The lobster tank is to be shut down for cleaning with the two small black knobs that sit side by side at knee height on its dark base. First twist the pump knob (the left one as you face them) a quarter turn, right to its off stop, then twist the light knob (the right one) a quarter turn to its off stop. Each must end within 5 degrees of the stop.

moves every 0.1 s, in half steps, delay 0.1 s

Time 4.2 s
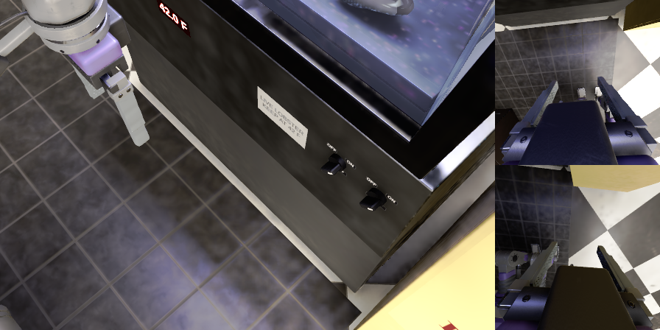C563 R511628237500600500567500426080e433509204 L458622328500600500567500426080e380514277

hold
R500506500 L500506500
R500522500e502520502 L500522500e502520502
R502536500e498538502 L500536500e500536502
R502536500e496542501 L500536500e498542500
R498522500e494528501 L500522500e496526499
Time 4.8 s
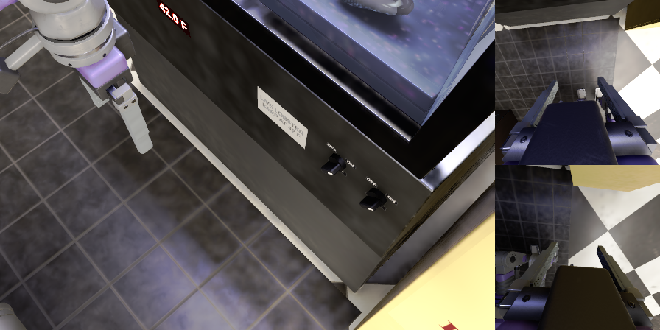C563 R511634237500600500567500426080e433513204 L458628328500600500567500426080e381518278

hold
hold
hold
hold
L500500500
L502500498498502498500
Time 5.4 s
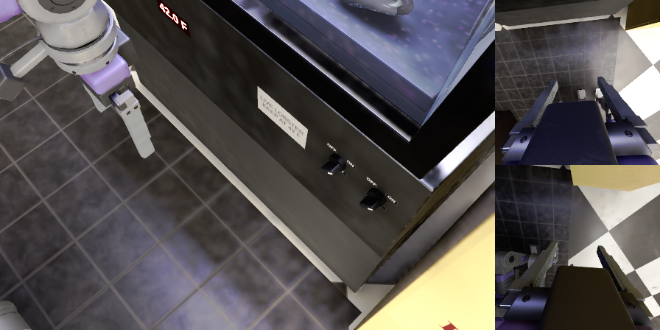C563 R511635237500600500567500426080e432516204 L458630328500600500567500426080e380522277

L511506494495512485500
L525512491492522470500
L538516488494532452500
L548518486499540438500
L552518487511538433500
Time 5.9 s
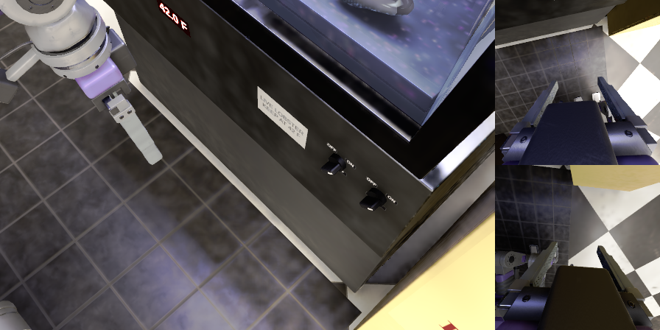C563 R511636237500600500567500426080e432516204 L463632327521598494554484417080e378520277

L554518487519534433500
L554516487526528438500
L552516489533520444500
L547516490538514449500
L545516491539510455500
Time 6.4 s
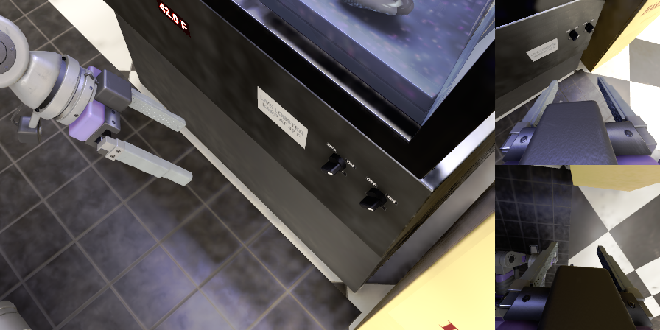C563 R511635237500600500567500426080e432516204 L477637323570572498515482403080e379522280

L545518491539504464500
L545518491539500470500
L543518491539496474500
L541520491535494479500
L539520490534492485500
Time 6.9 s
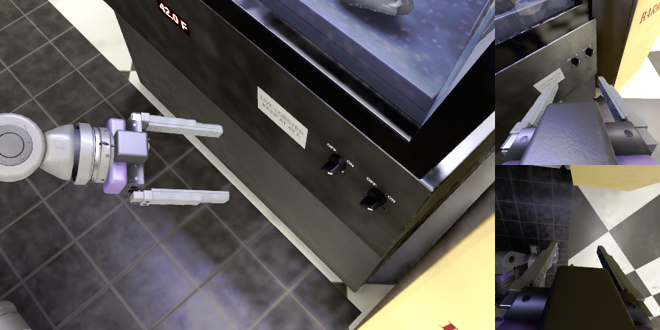C563 R511635237500600500567500426080e432516204 L489641321589542516511515402080e392533286

L539520490534490487500
L539522490533486491500
L539522492532484493500
L539520492530484494500
L536522494529482496500
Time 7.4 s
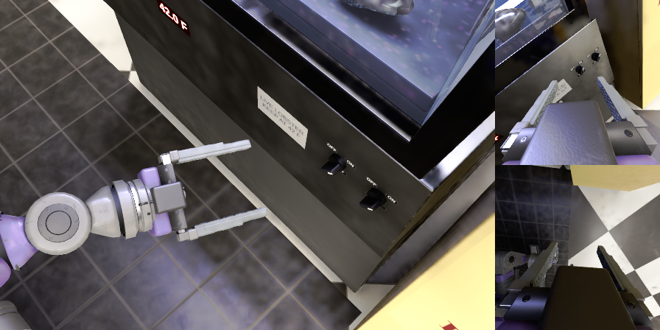C563 R511636237500600500567500426080e432516204 L500647319590524537524542413080e407548284

L536522494529480496500
L537522492529478496500
L537520492529476498500
L535520491527476500500
L528518492522480501500
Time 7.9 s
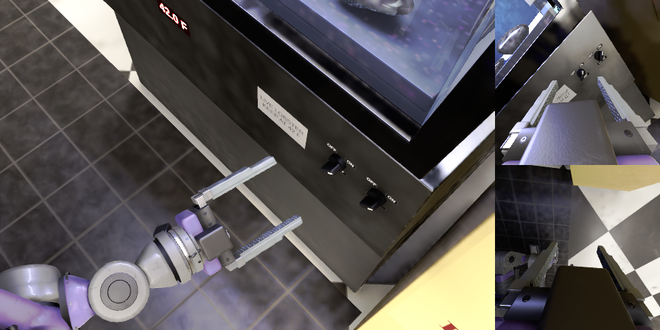C563 R511636237500600500567500426080e432516204 L510653317581509557540563433080e420564277

L520514494516484500500
L513508497510488500500
L507504497504494499500
hold
L500500500500500500500
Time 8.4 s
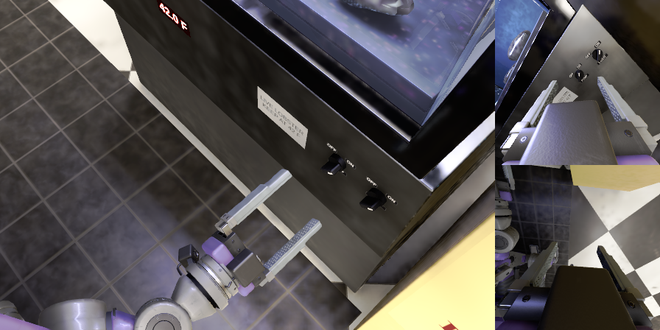C563 R511636237500600500567500426080e432516204 L514656315573500568548571448080e424574271

hold
hold
L508506512500500500460
L517510524500500500460
L527512535500500500460
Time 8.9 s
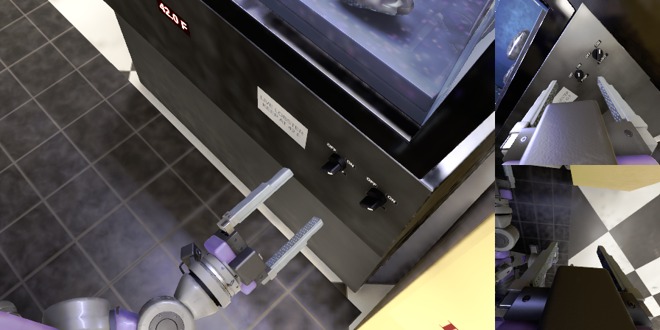C563 R511636237500600500567500426080e432516204 L516656317573500568548571448076e424575272

L535512538500502500467
L536508539
L533504536
L527502526
L518502518
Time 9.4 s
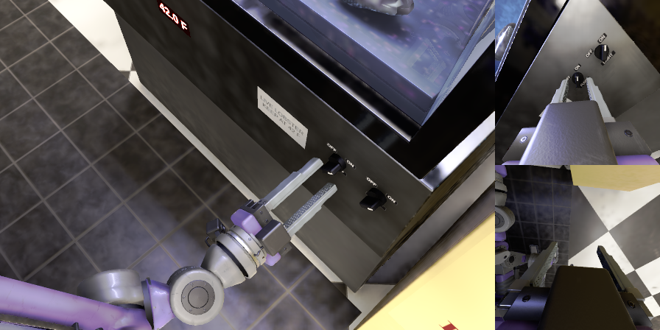C563 R511636237500600500567500426080e432516204 L524658327573500568548571448036e424580276

L512500511
L507500506
hold
L500500500
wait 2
L500500500500500500464
hold
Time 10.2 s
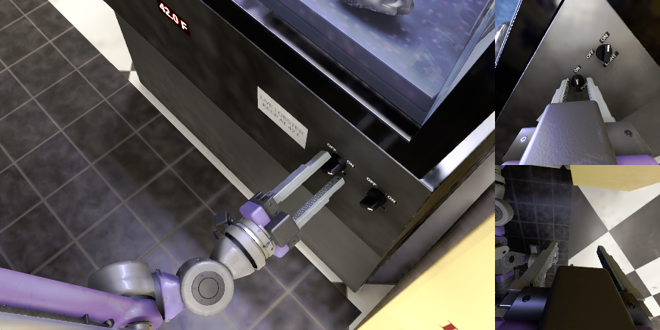C563 R511636237500600500567500426080e432516204 L527659329574500568548571448036e424581277

hold
hold
hold
hold
L500500500488500489500
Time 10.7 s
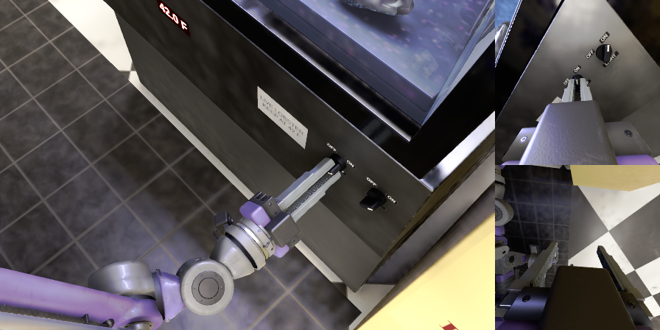C563 R511636237500600500567500426080e432516204 L527659329574500568548571448010e424581277

L500500500468500470500
L500500500447500451500
L500500500430500435500
L500500500422500427500
L500500498420498425500
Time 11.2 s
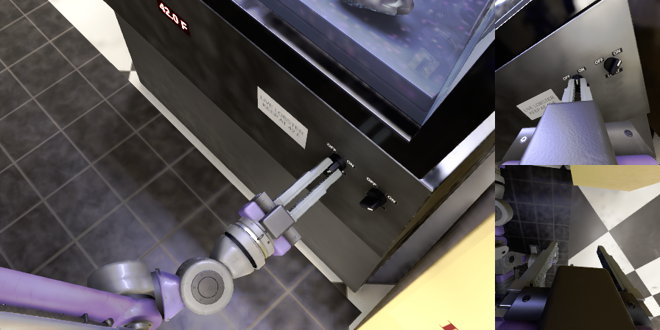C563 R511636237500600500567500426080e432516204 L527659329574500568565529429010e424581277

L500500498423498430500
L500500498430500435500
L502500498442500446500
L502500498458498460500
L503500497471498473500
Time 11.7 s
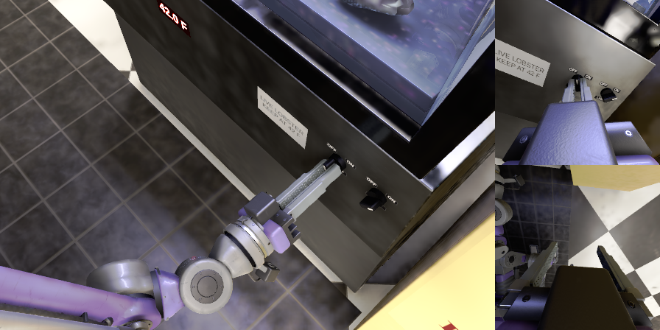C563 R511635237500600500567500426080e432516204 L526659329574500568556444439010e424581277

L503500497483500484500
L503500497492500492500
hold
hold
L500500500500500500500
hold
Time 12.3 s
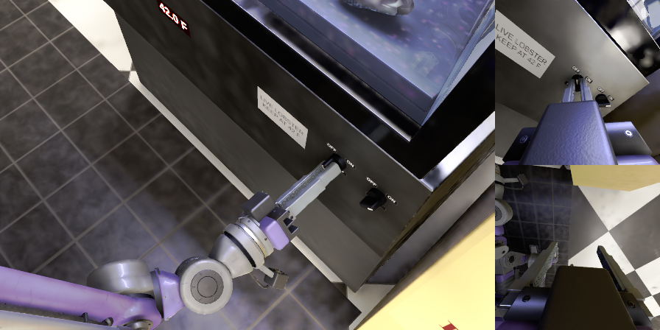C563 R511636237500600500567500426080e432516204 L526659329574500567547429448010e424581277

hold
hold
L500500500498500500526
hold
hold
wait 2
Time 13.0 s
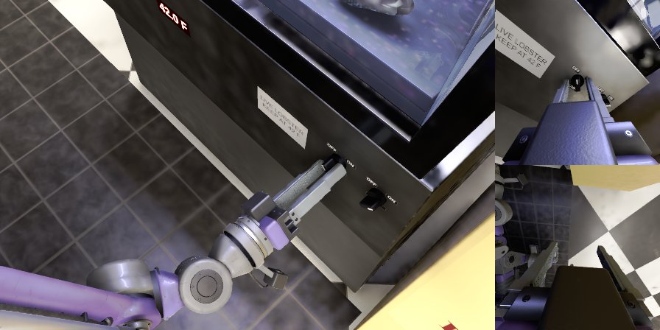C563 R511636237500600500567500426080e432516204 L526659329574500567547429448036e424581277

L492500490503498503500
L480500477509498506500
L483500466524500522500
L490500463541500538500
L505500460554500551500
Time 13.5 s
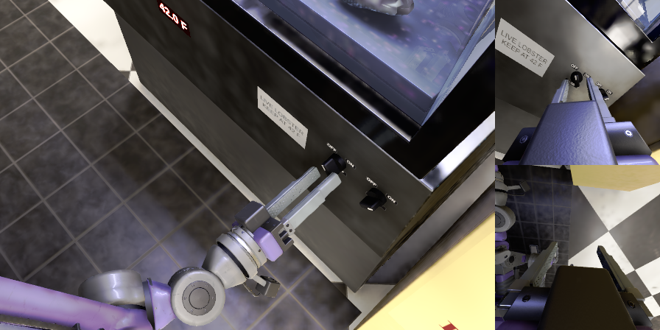C563 R511636237500600500567500426080e432516204 L524659325574500568552437443036e425580275

L518500457563500559500
L528500459570500563500
L533500462574500565500
L535500471572500565500
L535500479566500562500
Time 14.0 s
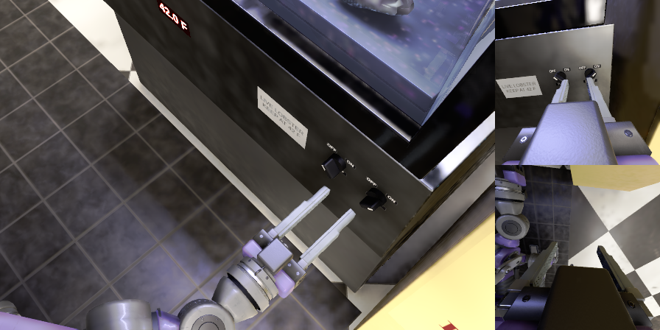C563 R511636237500600500567500426080e432516204 L528659314574500568567511427036e426581269

L532500493556500553500
L532500505546500541500
L526500514531500527500
L521500517515500514500
L514500511
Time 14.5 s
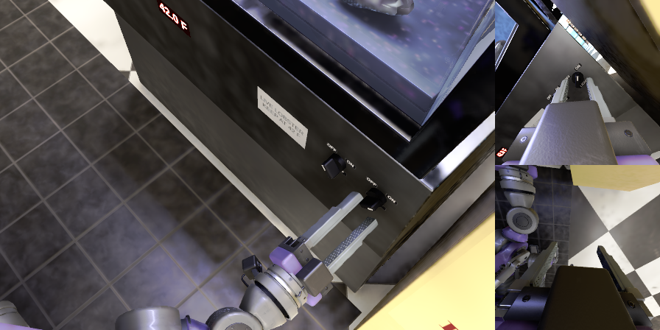C563 R511636237500600500567500426080e432516204 L537659313573500568549569446036e427585267

L508500508
L503500503500500500500
hold
L500500500
hold
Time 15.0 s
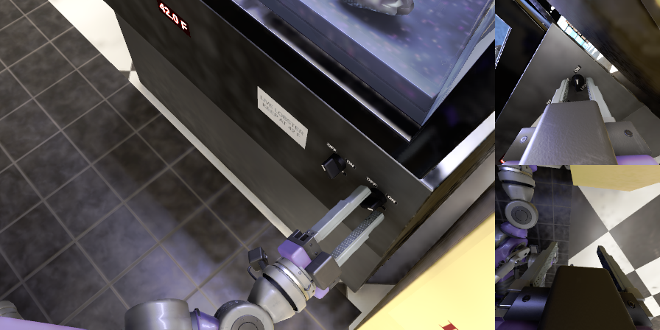C563 R511636237500600500567500426080e432516204 L539659315573500568548571448036e427586268

L500500500500500500464
L500500500
hold
hold
hold
hold
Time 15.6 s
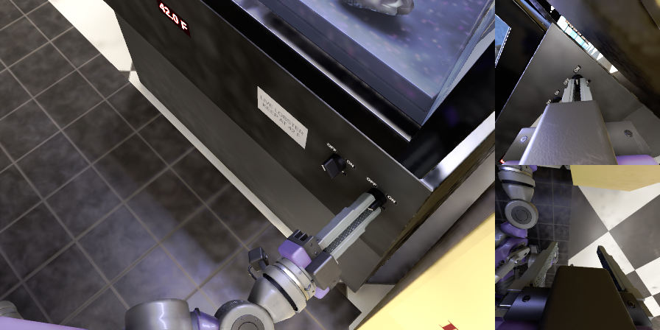C563 R511636237500600500567500426080e432516204 L539659315574500568548571448010e427586268

hold
L500500500483500484500
L500500500461500465500
L500500500440500446500
L500500500427500433500
L500500500420500427500
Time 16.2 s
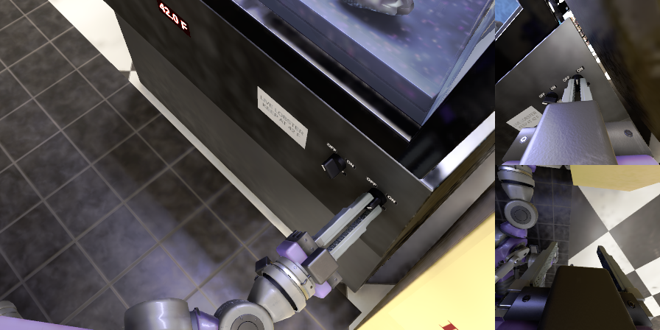C563 R511636237500600500567500426080e432516204 L539659315574500568561542433010e427586268

L500500500420498425500
L500500500425498430500
L500500498434498438500
L500500498447500451500
L502500498461500463500
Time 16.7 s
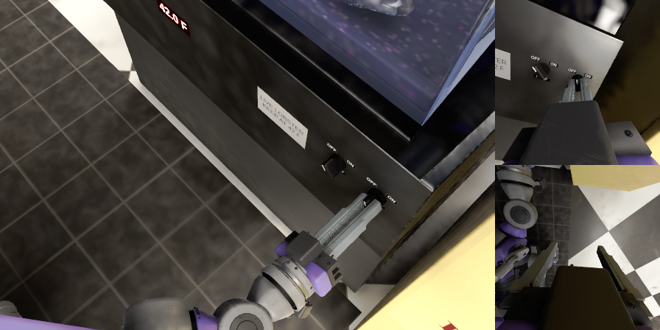C563 R511636237500600500567500426080e432516204 L539659315574500568559451436010e427586268

L502500498475498476500
L502500498487498487500
L502500498493500494500
hold
hold
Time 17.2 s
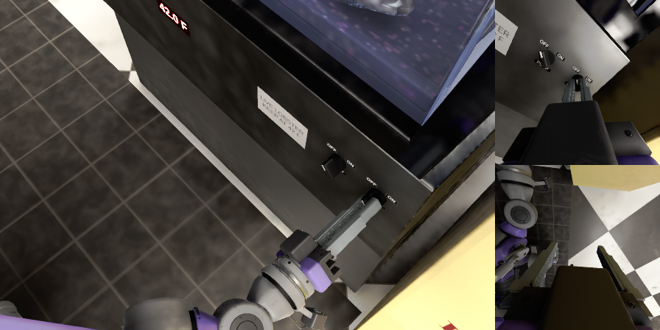C563 R511636237500600500567500426080e432516204 L539659315574500568547429448010e427586268

L501500496498498498540
L499500496498498498540
L497500493497500497540
L492500492498500500540
L478500481500500500540
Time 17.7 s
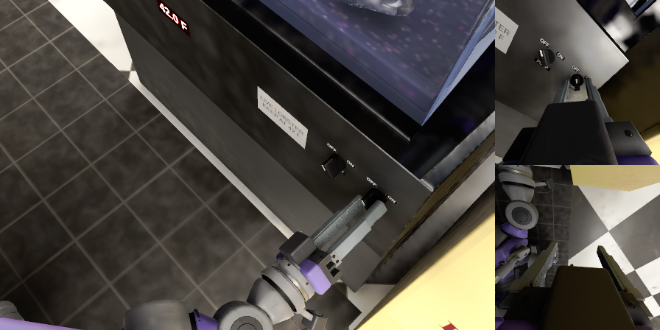C563 R511636237500600500567500426080e432516204 L539659314574500568546428449038e427586268

L464500468500500500527
L449498452
L439500443
L437500443
L442500448
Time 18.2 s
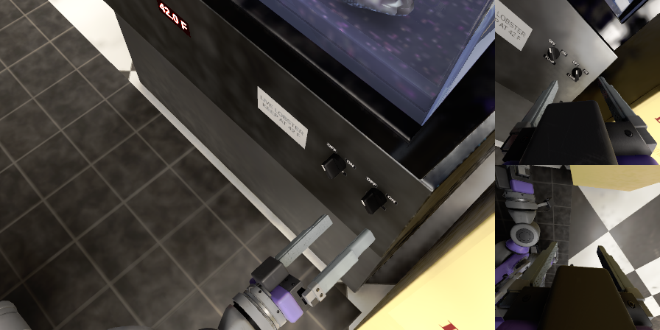C563 R511636237500600500567500426080e432516204 L528659304574500568546427449080e427581264

L456500459
L471500473
L485500486
L493500492
hold
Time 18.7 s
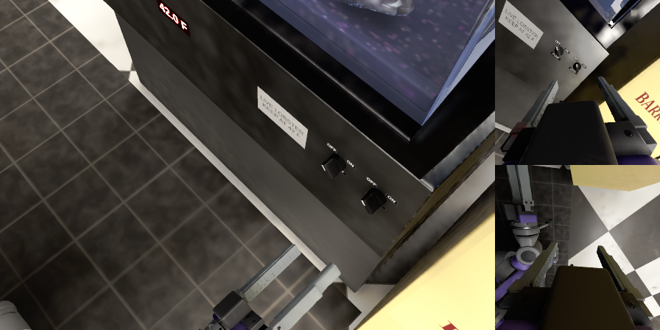C563 R511636237500600500567500426080e432516204 L517659295574500568546427449080e427578260

hold
hold
hold
hold
hold
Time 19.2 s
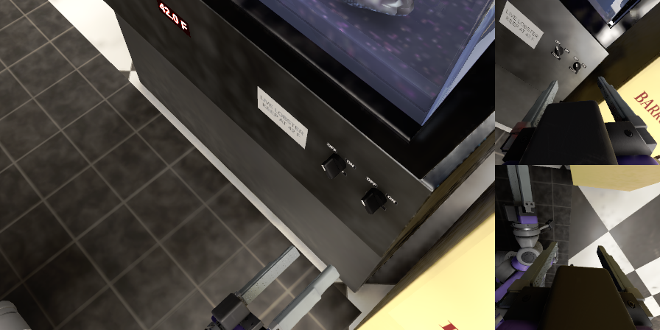C563 R511636237500600500567500426080e432516204 L517659294574500568547427449080e427578260

hold
hold
hold
hold
hold
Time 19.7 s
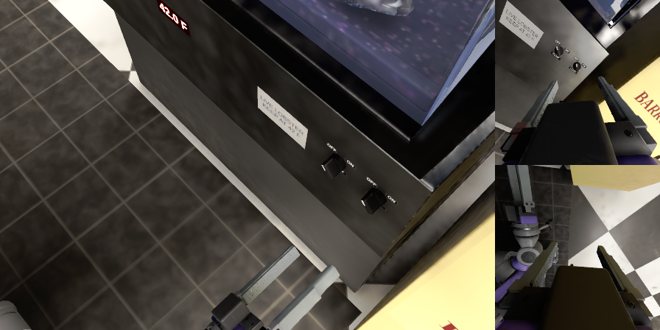C563 R511636237500600500567500426080e432516204 L517659294574500568547427449080e427578260

done
